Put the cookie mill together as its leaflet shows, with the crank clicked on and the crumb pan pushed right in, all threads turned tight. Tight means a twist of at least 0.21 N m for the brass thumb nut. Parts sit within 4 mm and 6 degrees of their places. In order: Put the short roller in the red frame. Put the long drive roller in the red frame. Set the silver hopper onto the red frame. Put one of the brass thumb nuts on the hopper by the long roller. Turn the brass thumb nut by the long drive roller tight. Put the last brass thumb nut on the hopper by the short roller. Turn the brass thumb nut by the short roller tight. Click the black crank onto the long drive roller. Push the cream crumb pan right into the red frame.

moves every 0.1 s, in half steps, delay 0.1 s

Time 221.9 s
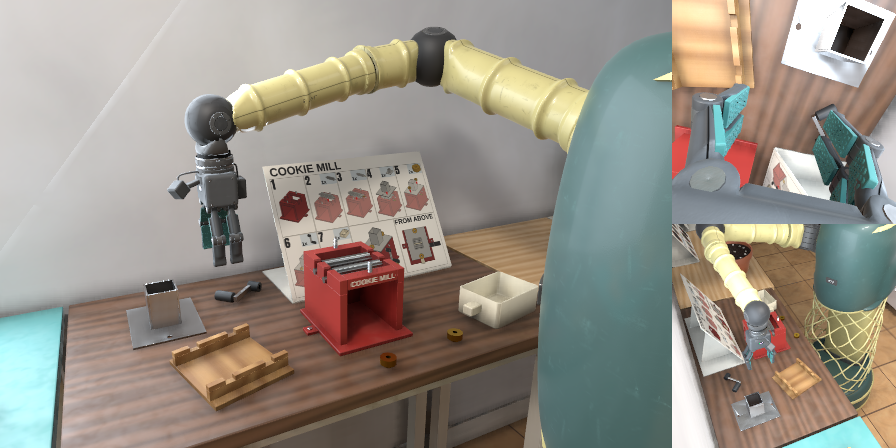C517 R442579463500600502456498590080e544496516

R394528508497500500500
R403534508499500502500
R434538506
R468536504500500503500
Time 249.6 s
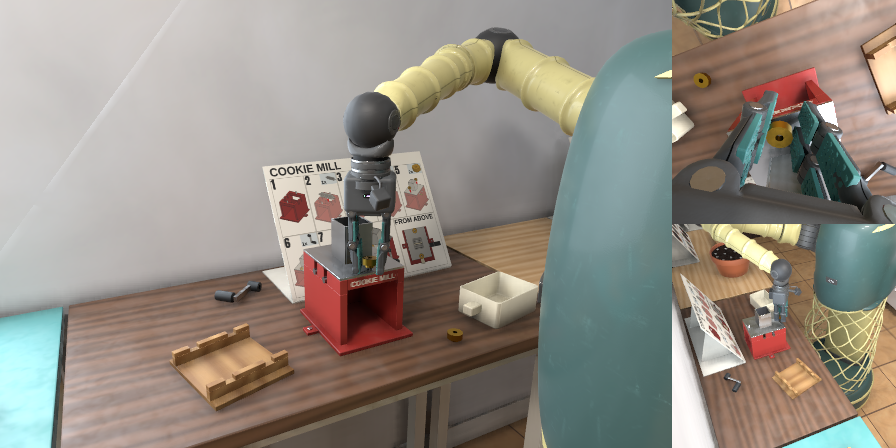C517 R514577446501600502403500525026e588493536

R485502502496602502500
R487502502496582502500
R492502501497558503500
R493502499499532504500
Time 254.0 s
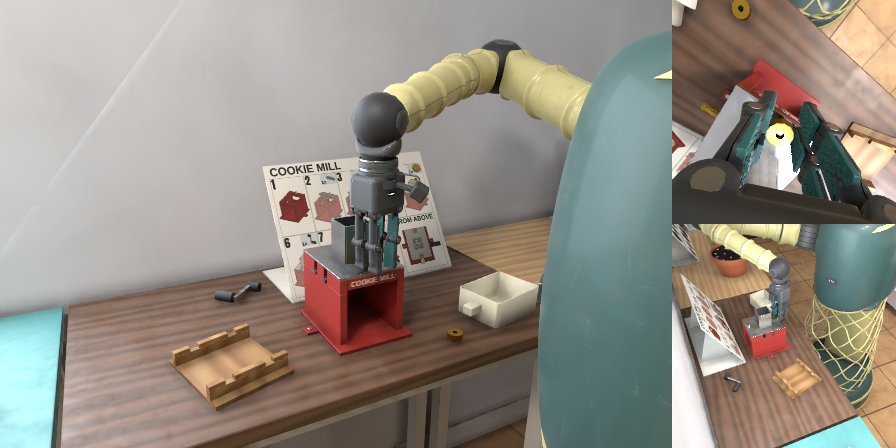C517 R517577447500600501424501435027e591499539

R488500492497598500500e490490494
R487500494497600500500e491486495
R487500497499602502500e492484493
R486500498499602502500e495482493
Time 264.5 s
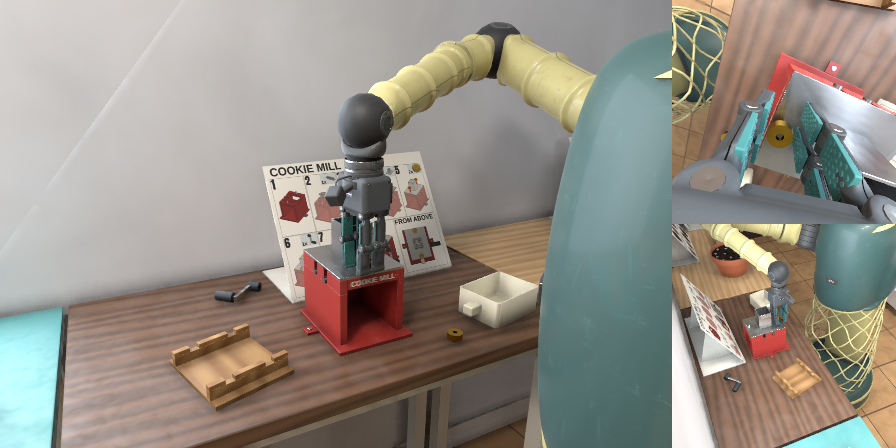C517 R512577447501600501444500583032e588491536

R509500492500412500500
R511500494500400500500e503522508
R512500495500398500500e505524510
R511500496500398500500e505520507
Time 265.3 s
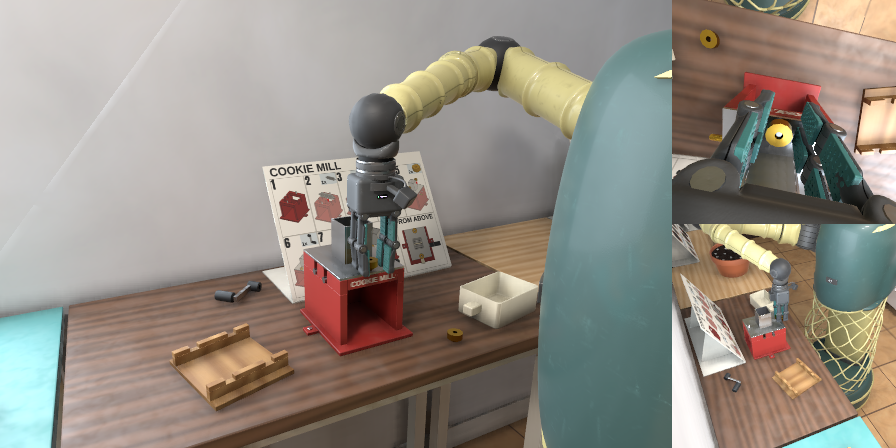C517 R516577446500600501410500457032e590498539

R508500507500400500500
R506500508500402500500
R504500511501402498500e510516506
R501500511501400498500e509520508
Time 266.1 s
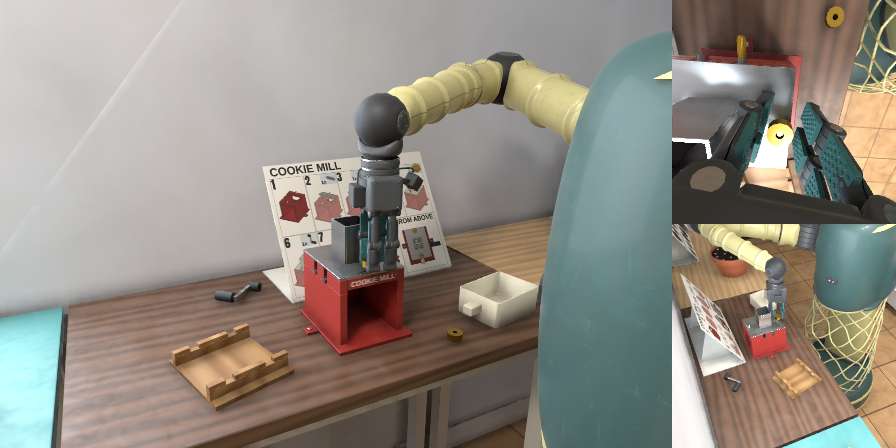C517 R518577450500600500529500404032e595505542

R500500500500496500500
hold
R500500497500514500500
R501500493500542500494
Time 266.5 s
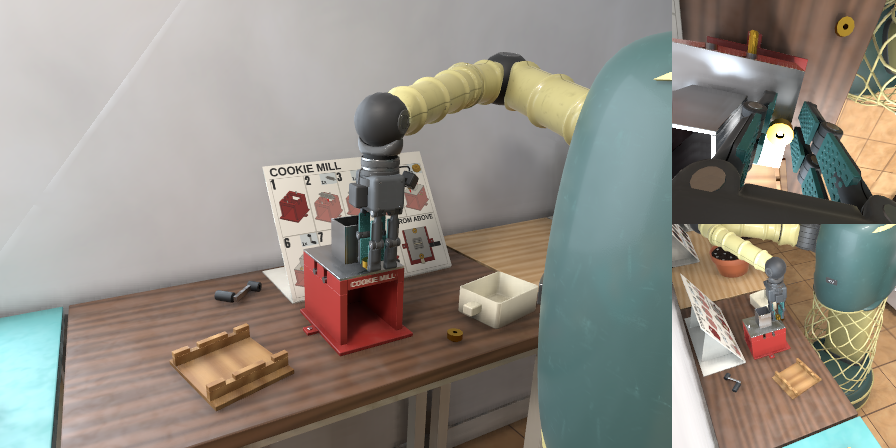C517 R518577450500600500537501407027e596505542

R501500490500568500500e491492498
R501500487498588499500e490490496
R498500487498596499500e487486494
R496500486498598499500e487484494
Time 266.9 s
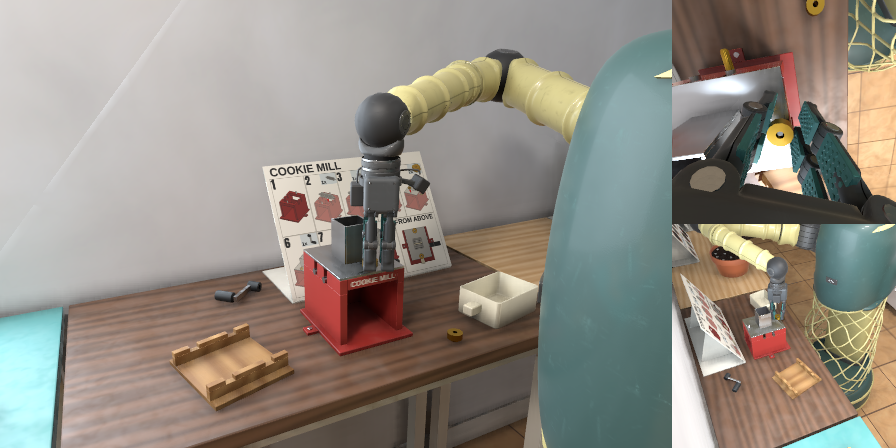C517 R518577449500600501490501401027e594503541

R493500486499600502500e487486494
R492500488499598502500
R491500489497598500500
R488500492497598500500
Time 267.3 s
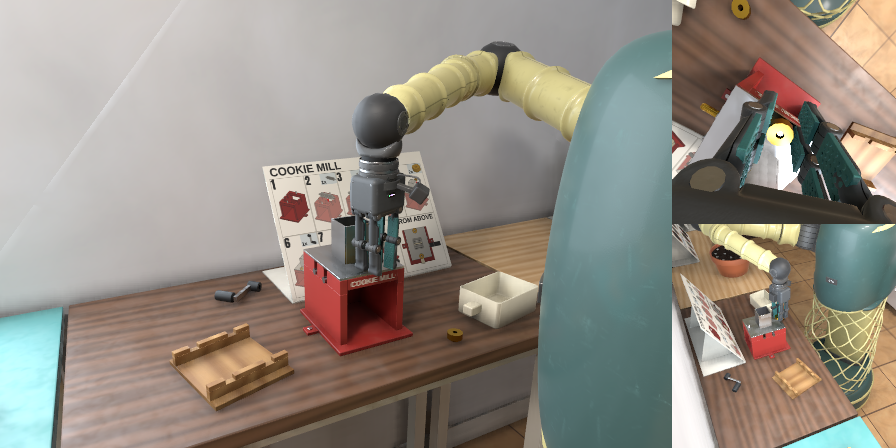C517 R517577447500600501424501435027e591499539

R487500494499596502500e490486494
R486500495499600502500e491490495
R486500498499604502500e494488495
R486500501499602502500
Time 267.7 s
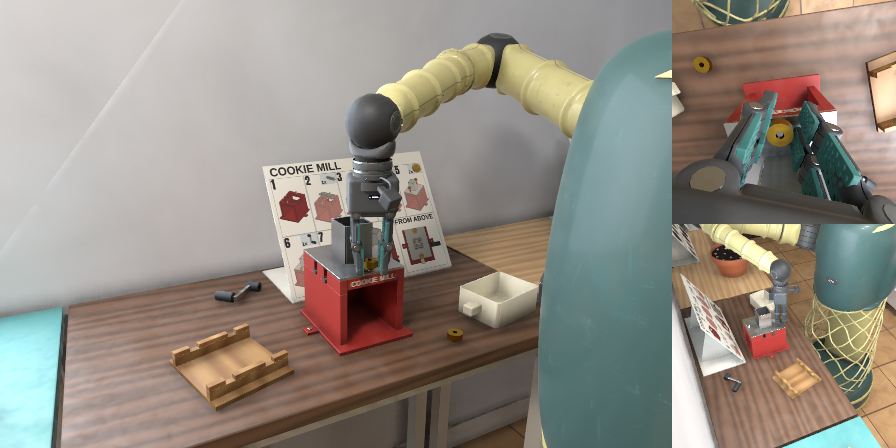C517 R515577446501600501400501506027e588495537

R486500504499602502500
R490500505499594502500
R492500503500570503500e503492497
R496500502500544503500
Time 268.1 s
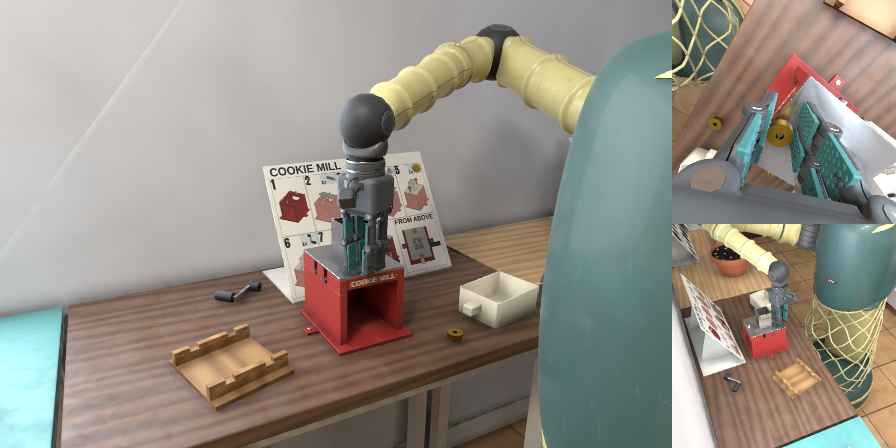C517 R512577447501600500432500573027e588491536

R497500500499520502500
hold
hold
R497500497500498500510
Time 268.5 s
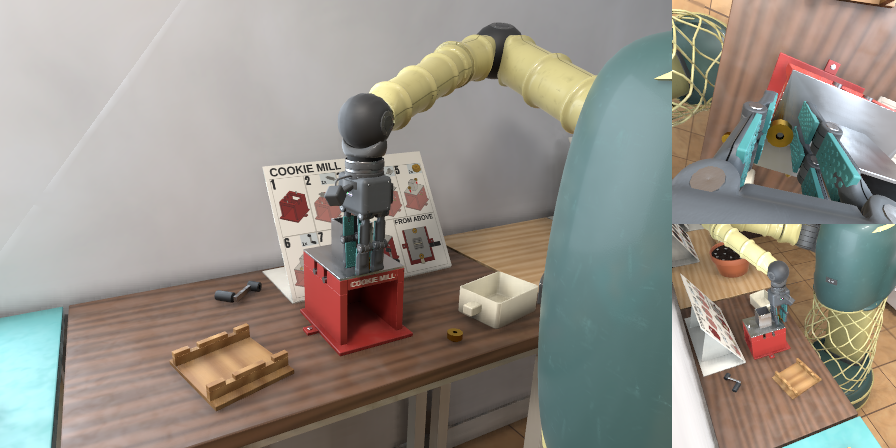C517 R512577447500600500448500585026e588491536

R497500497500498500505
R500500500500500500500
hold
R501500498500486500500
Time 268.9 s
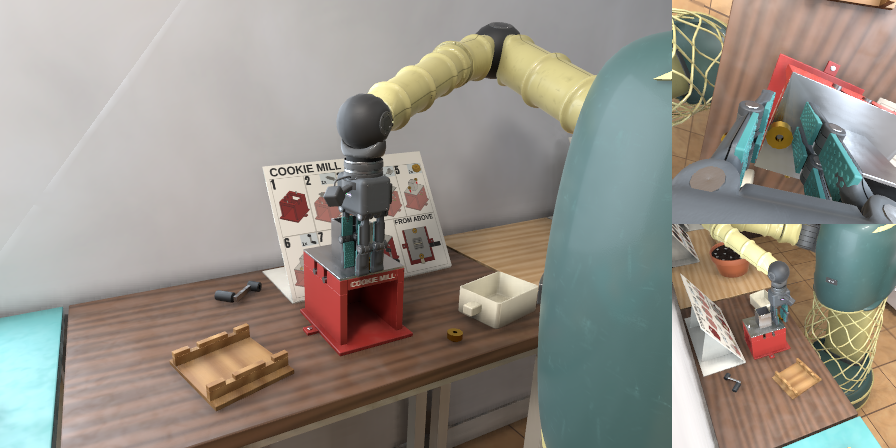C517 R512577447500600501448500585032e588491536

R502500494500458500500
R507500492500430500500
R509500492500410500500e502518507
R511500494500400500500e501524508
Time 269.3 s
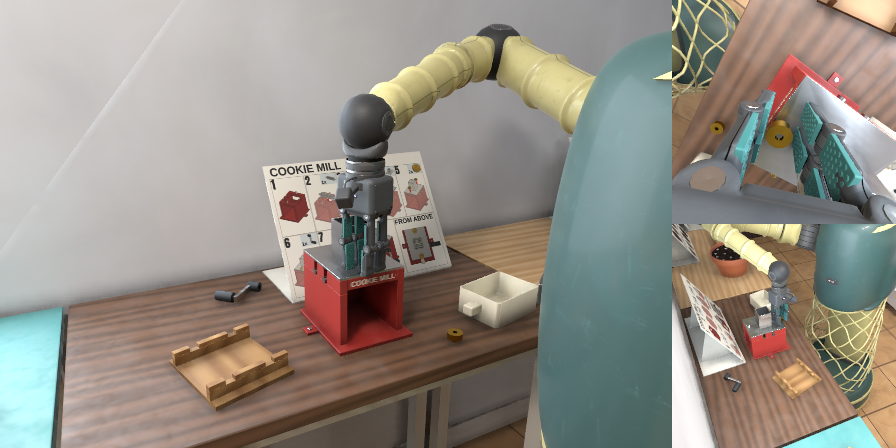C517 R512577446500600500425500566032e588492536

R512500495500398500500e505518507
R513500498502398501500e508516507
R511500499502398501500e508518507
R511500502501398498500e508522509
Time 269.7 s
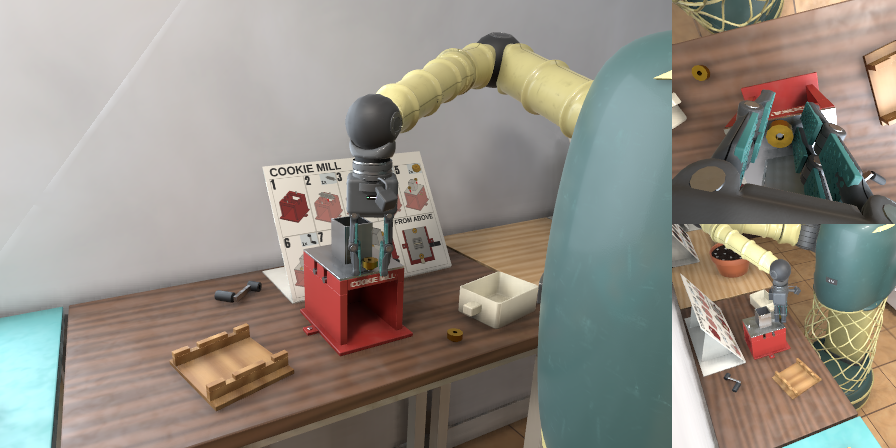C517 R515577446499600501401500484032e590497538

R509500505501400498500
R508500507500402500500
R509500508500402500500
R508500509501400498500e512520508
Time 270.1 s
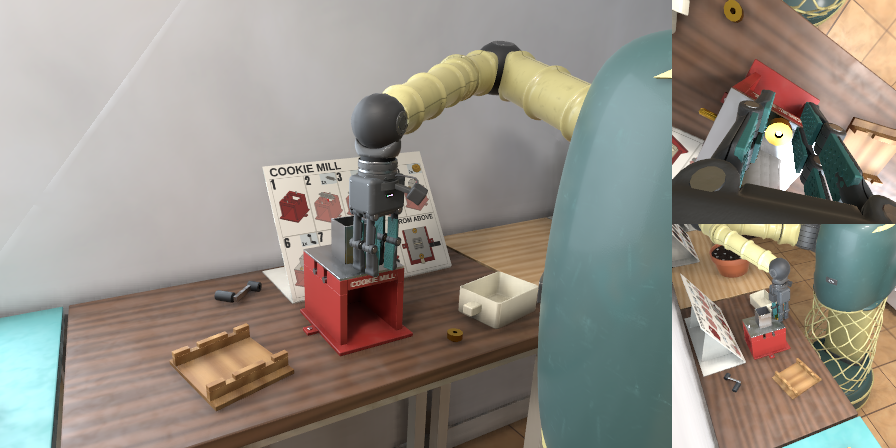C517 R517577447500600500440500420032e593501540

R504500511501402498500e509524508
R501500511502402501500
R499500510502412501500
R499500507500432500500
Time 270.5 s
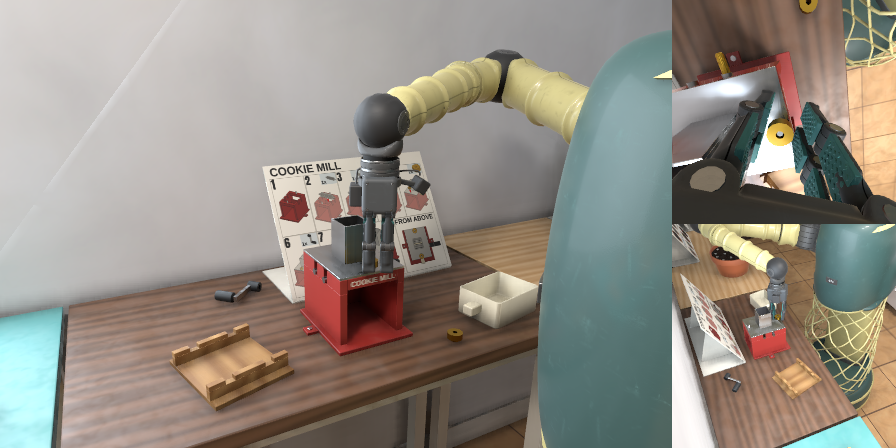C517 R518577449500600500502500400032e595504541

R499500504501456498490
hold
R498498499500496500500
R500498500
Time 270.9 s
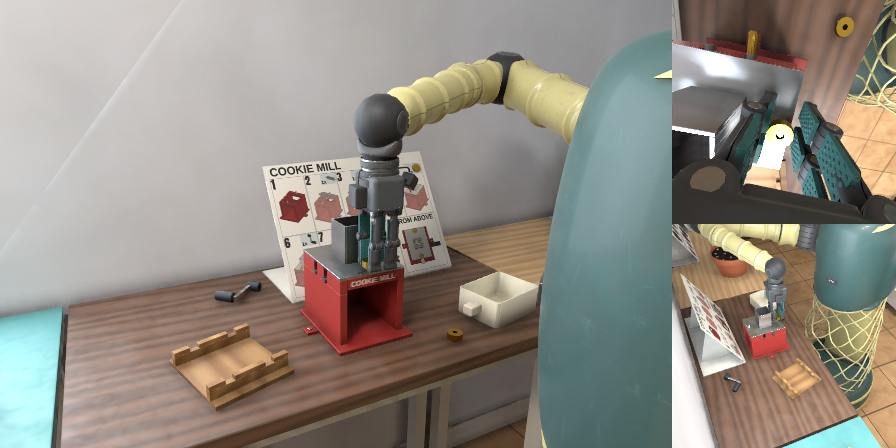C517 R518577450500600501537500407027e595505542

R500498497500514500500
R501498493500542500494e496498499
R501498490500568500500
R499498489500588500500
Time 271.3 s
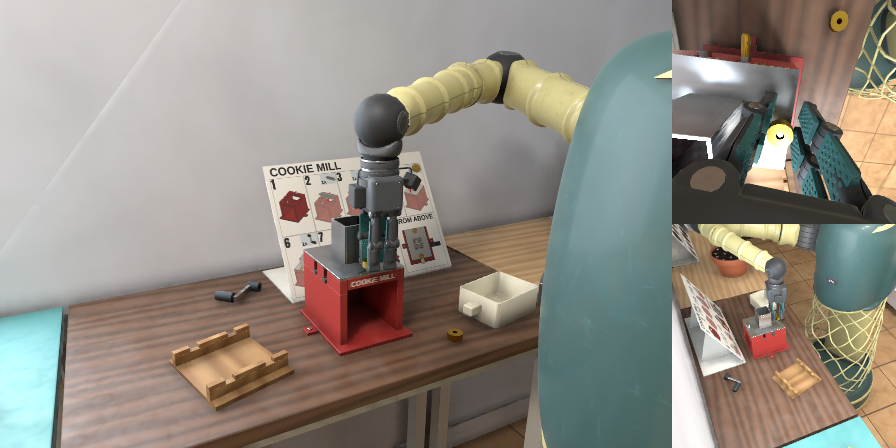C517 R518577450500600500523500403027e595505542

R496498486499596502500e490486494
R495498488499598502500e490488494
R492498488499598502500e487488494
R491498489499598502500
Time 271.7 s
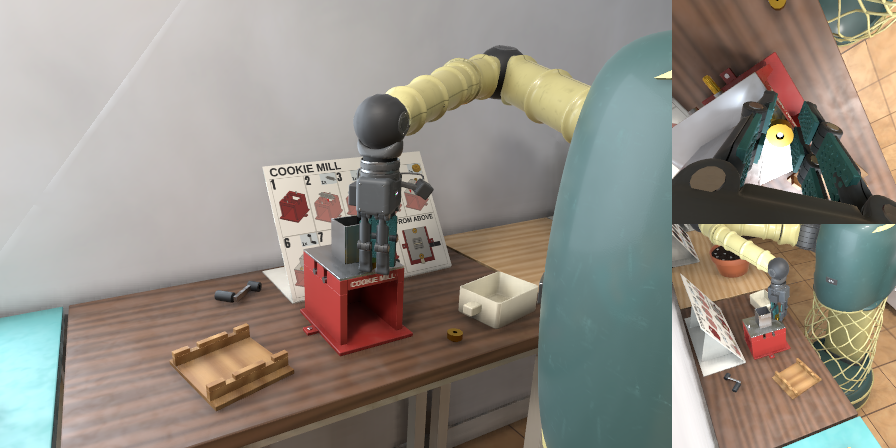C517 R518578448500600501454501411027e592501540

R489498491499598502500
R488498492499600502500
R487498494499600502500e491484492
R487498497499600502500e492488493
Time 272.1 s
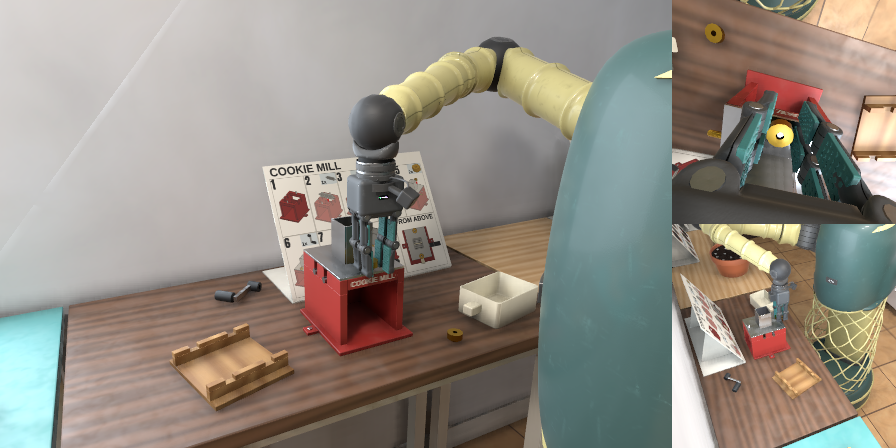C517 R516578446501600501403501477027e589496538

R486498498499600502500e494486495
R486498501499604502500e495482493
R486498504500602503500e500482494
R489498504500590503500e501482493
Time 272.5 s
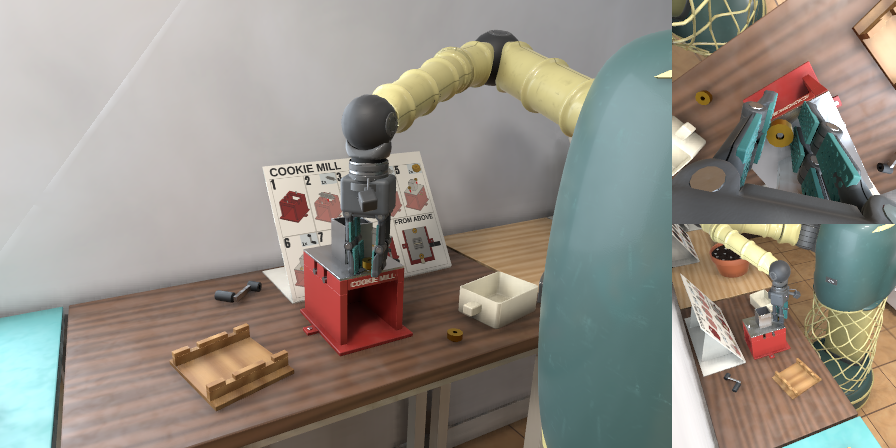C517 R513578446501600500411501545027e588494537

R492498503499568502500e502486494
R493498502500544500510e500494497
R496498499502520501505
hold
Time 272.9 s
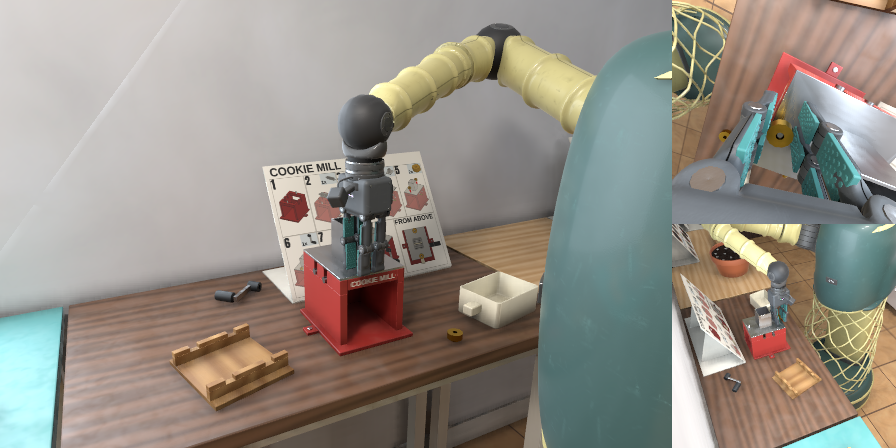C517 R512578447501600500446500584031e588491536

hold
R503500500500486500500
R503500497500458500500
R505500494500430500500
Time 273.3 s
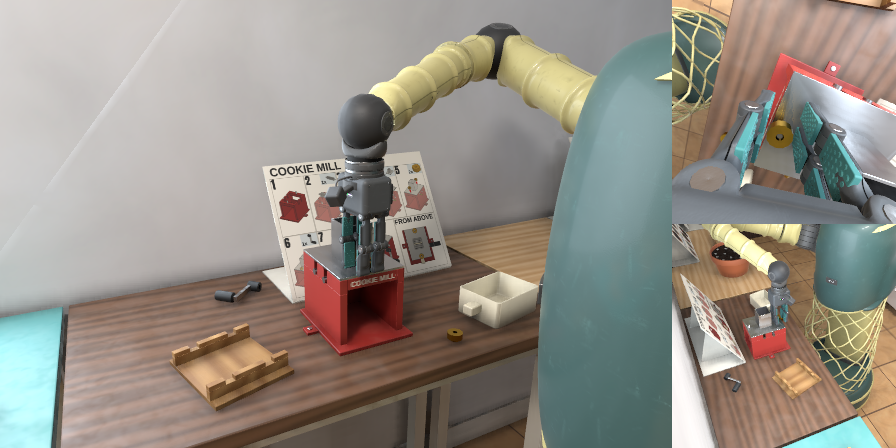C517 R512577447500600501444499583032e588491536

R509500492500410500500e500516506
R511500494500400500500e502520507
R512500495501398498500e502524510
R513500498501398498500
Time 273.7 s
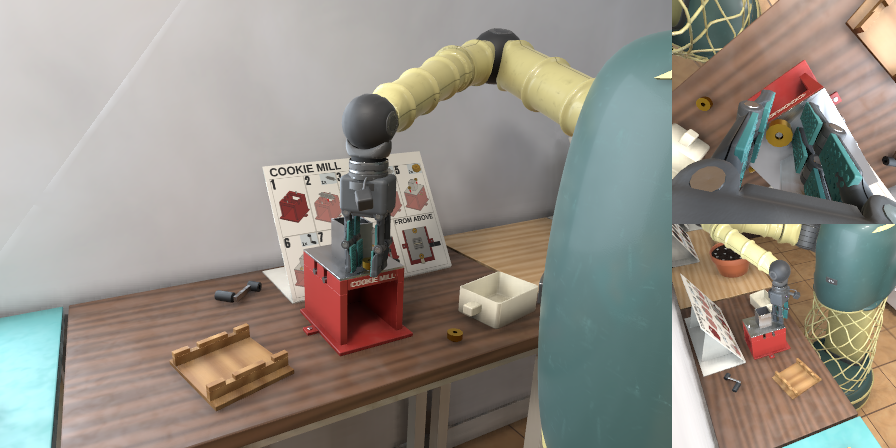C517 R514577446500600500406500533032e588494537

R511500499500398500500
R511500502500400500500
R510500504500402500500e512518508
R509500505500402500500e512522508
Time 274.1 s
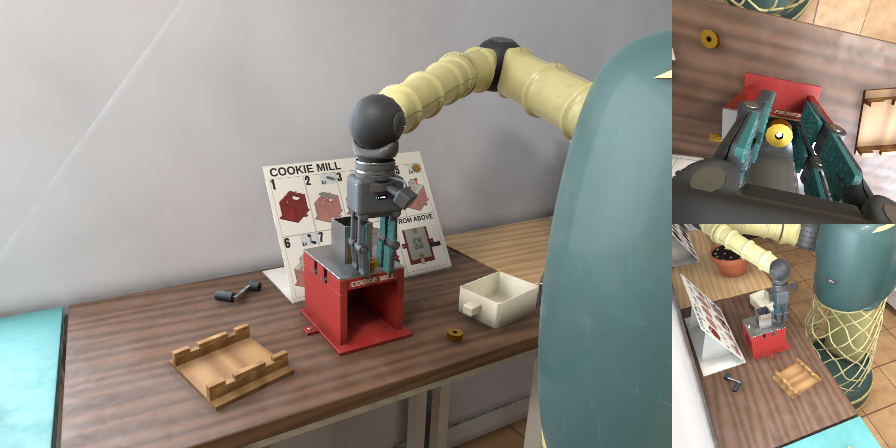C517 R517577446500600500414500448032e591499539

R508500509503402500500e512520508
R506500511503402500500e512518508
R504500511500402500500
R502500510500400500500
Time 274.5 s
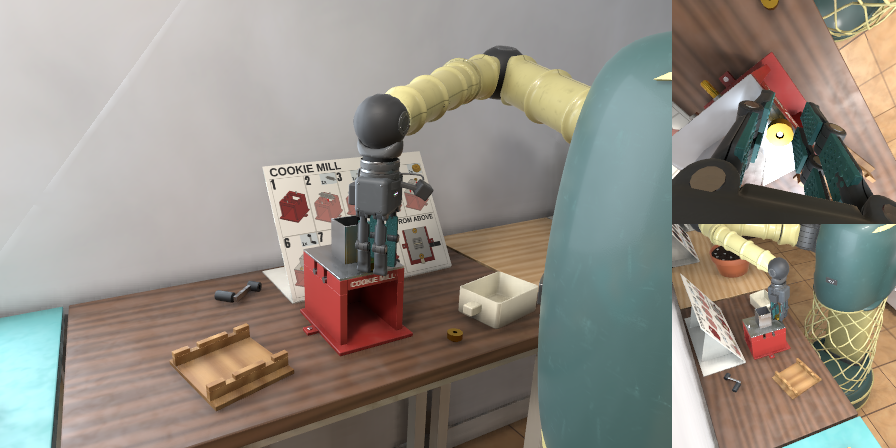C517 R518577448500600501473501404032e594503541

R499500510501410498500
R499500507501432498500e503516505
R499500504500458500490
R500500503500482500500
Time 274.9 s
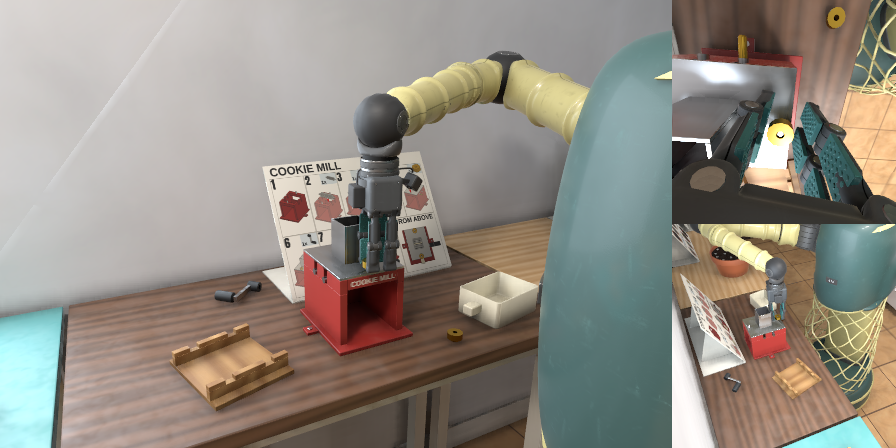C517 R518577450500600500529500404032e595505542

hold
hold
R501500498502514501500
R501500496502542501494
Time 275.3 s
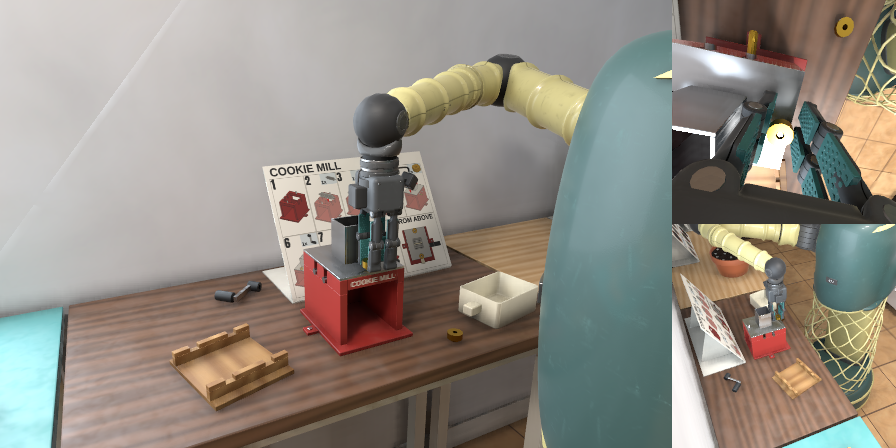C517 R518577450500600500537500407027e596506542

R501500490500570500500
R499500489500588500500
R498500487498596499500e488488495
R495500488498598499500e487488494
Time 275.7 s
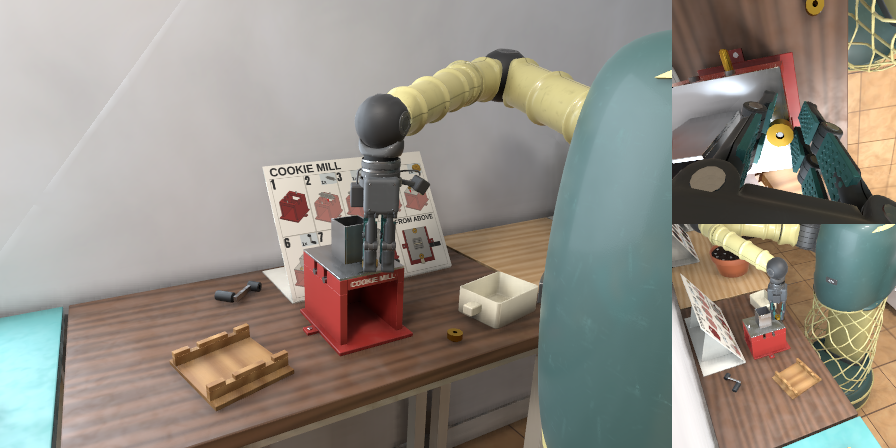C517 R518577449500600501480501402027e593502541

R492500488499598502500e485484492
R491500489499598502500e488482492
R489500491499598502500e488484492
R488500492499600502500e490486494
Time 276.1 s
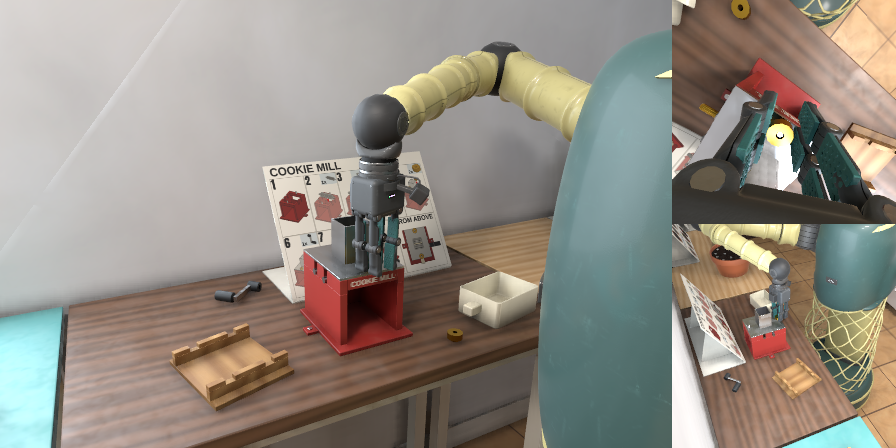C517 R517578447500600501424501435027e591499539

R487500494499598502500e490486494
R487500497499600502500e492484493
R486500498499602502500e494486495
R486500501499604502500
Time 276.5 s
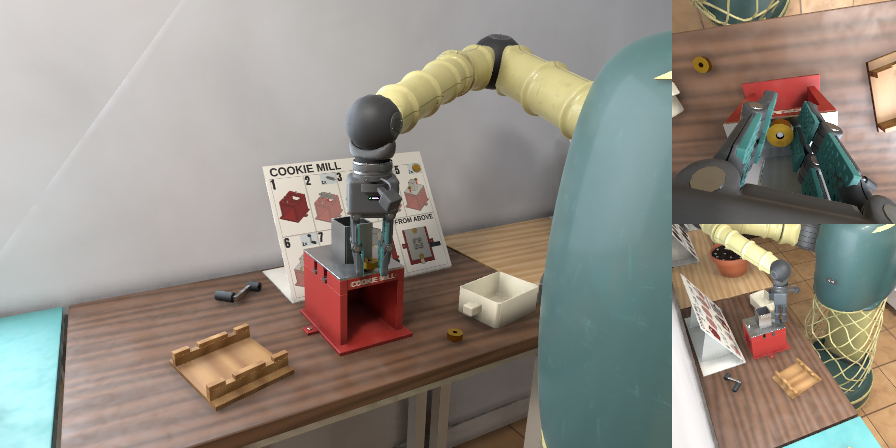C517 R515578446501600501400501505027e588496537

R486500504499602502500
R489500506499592502500
R492500506500568503500
R495500503500542503500e501498498
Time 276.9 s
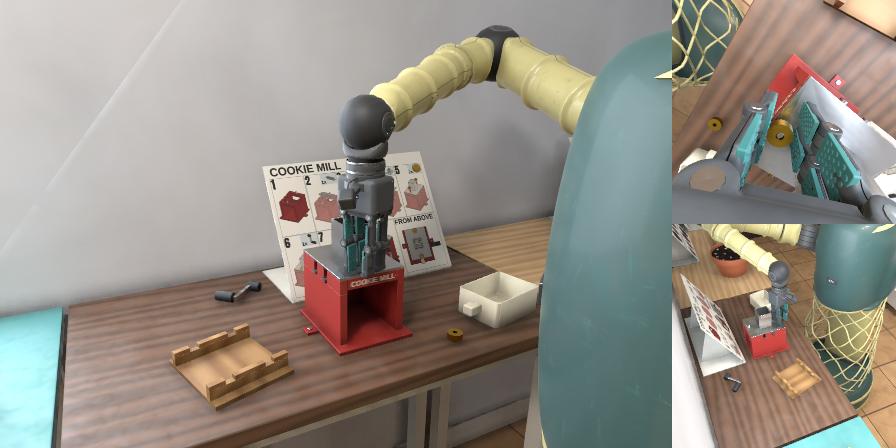C517 R512578447501600500437500577026e588491536

R497500500500520500500
hold
hold
R498500499500498500510
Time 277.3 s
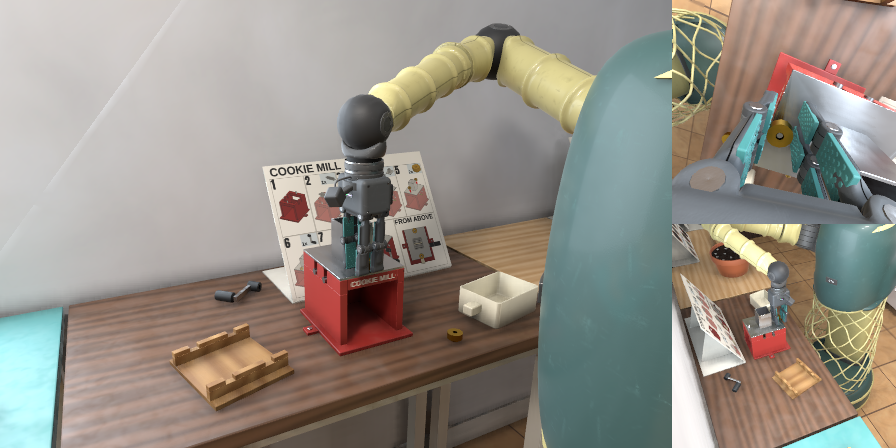C517 R512578447501600500448500586026e588491536

R498500499500498500505
hold
hold
R500498500499496502500
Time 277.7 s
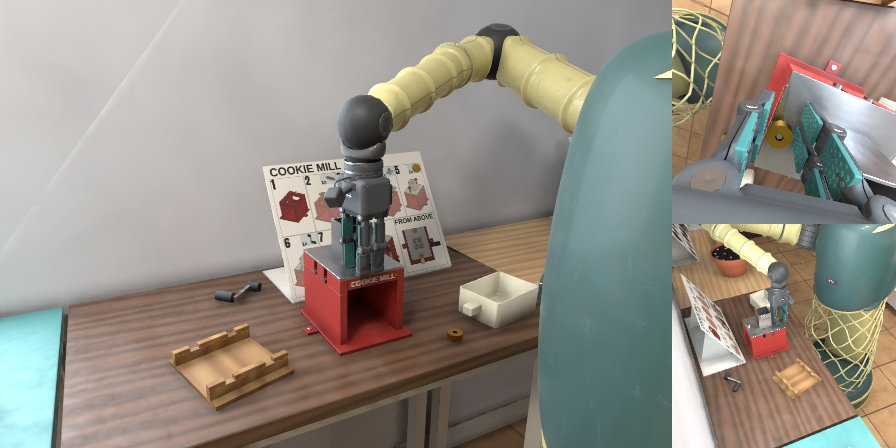C517 R512578447501600500448500585031e588491536

R503500497502474501500
R505500494502444501500
R507500492500418500500e500516506
R509500492500404500500e502522507
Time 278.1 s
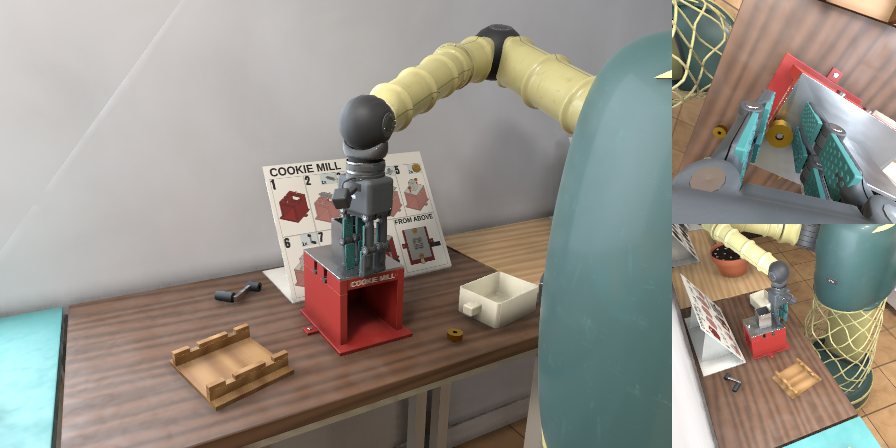C517 R512578447500600501431499572031e588492536

R512500495500400500500e503520505
R513500498501396498500e505518507
R511500499501396498500e505518507
R511500499500400500500e509518508
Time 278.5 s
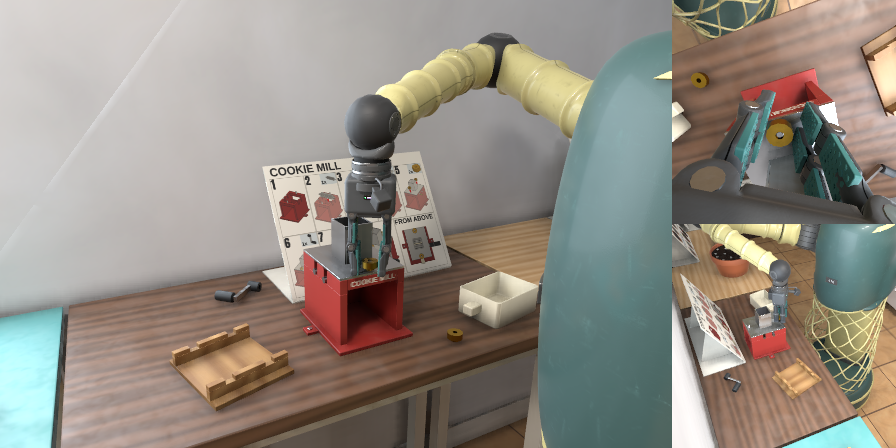C517 R515578446500600501400500503031e589496538

R510500504500402500500e512518508
R510500506500402500500e513516506
R510500506500402500500e513518506
R506500508502402501500e512520508
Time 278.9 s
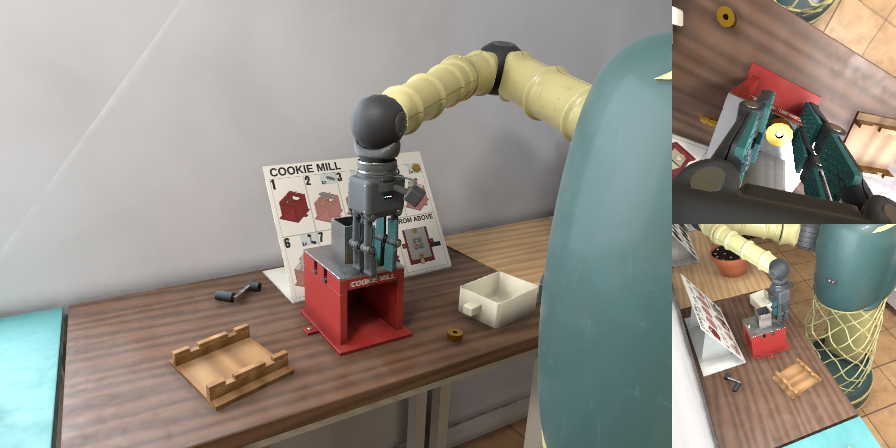C517 R517578447500600500426500433031e592500539

R505500510503400500500e509520508
R502500510501404498500
R499500510500408500500
R499500510500422500500
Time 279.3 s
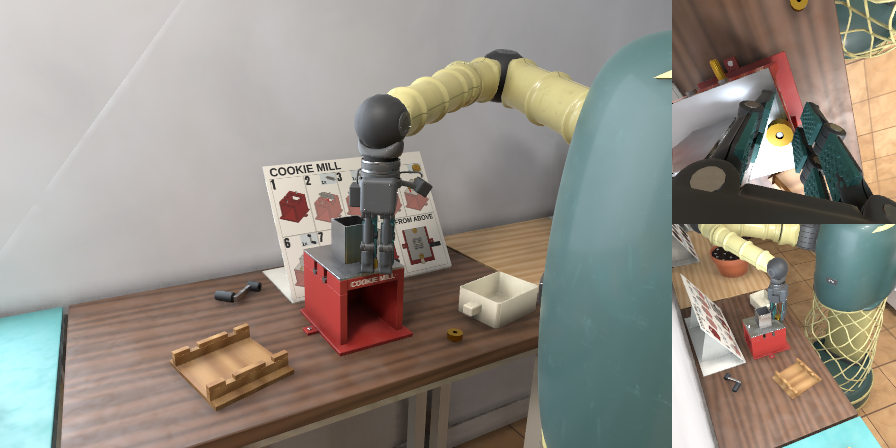C517 R518578449500600500501500400031e595505541

R499500507500444500490
R499500502502468501500
R500500500503488500500
hold
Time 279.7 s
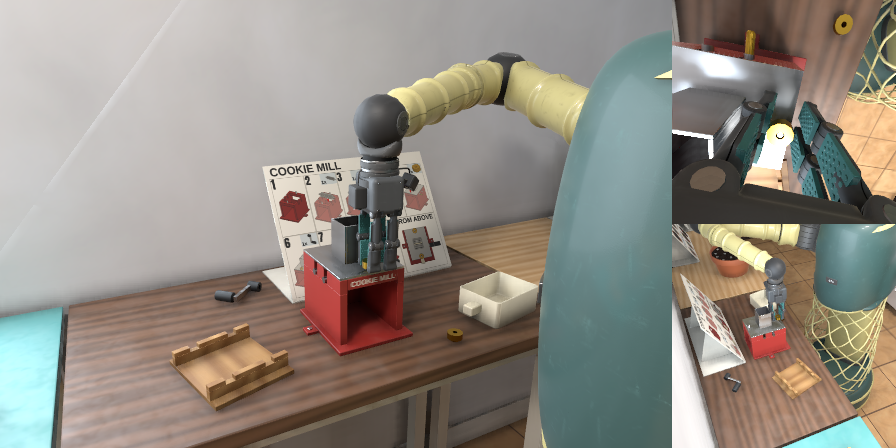C517 R518578450500600500536500407027e596505542

R500498500500502500500
R500498497500526500500
R501500493500554500500e496496499
R501500490500578500500
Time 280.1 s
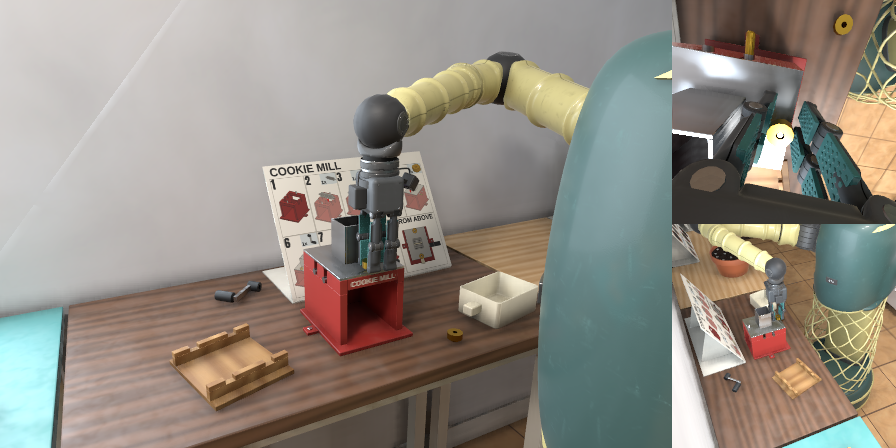C517 R518578450500600500530500404027e595505542

R499500489499592502500e491490495
R496500486499596502500e488488495
R495498488497600500500e488486492
R492498488497598500500e488484492
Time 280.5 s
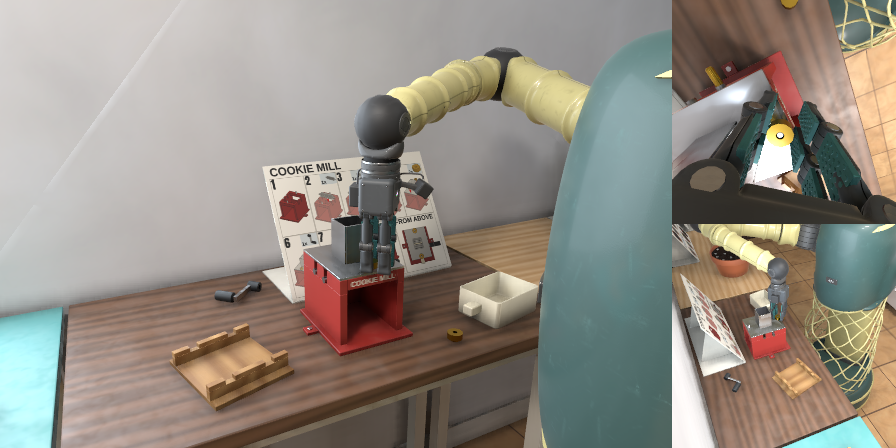C517 R518578448500600501464501407027e593502541

R491498489499598502500e488484492
R489498491499598502500e488484492
R487498494499598502500e489480491
R486498495499600502500e491480492
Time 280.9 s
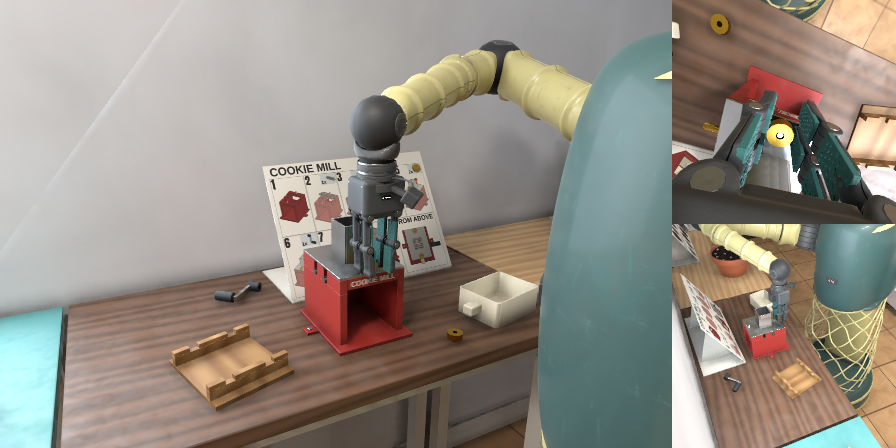C517 R516578446500600501410501457027e590499539

R486498498499602502500e492484493
R484498500499602502500e494486495
R486498501499602502500e497484495
R486498504499600502500e501480493
